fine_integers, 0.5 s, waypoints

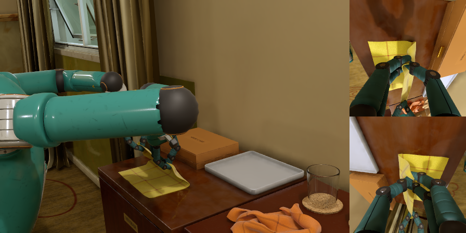R 490 -100 87, 28 23 -93, -96 3 -28, 0, tips 0 2 144, 12 8 145, -12 -1 146. L 496 98 85, 28 -15 -95, 96 -2 29, 0, tips 0 1 145, 12 -1 146, -12 -7 148. Base. Camera -37 -1070 520, 48 84 -26, 85 -51 -7
48988,-9964,8722,-19579,19560,-518,0,0,176,14350,1152,835,14498,-1151,-102,14579,49610,9809,8517,20442,19510,1444,0,0,68,14466,1151,-87,14559,-1152,-664,14784,0,0,0

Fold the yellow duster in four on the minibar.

45633,-9832,6380,-19382,19308,-1569,0,0,1187,13803,1151,189,14243,-1152,-1033,14105,46382,10002,6232,20144,19071,2378,0,0,-2763,12421,1152,2146,13214,-1152,2042,13233,-3,-1,0
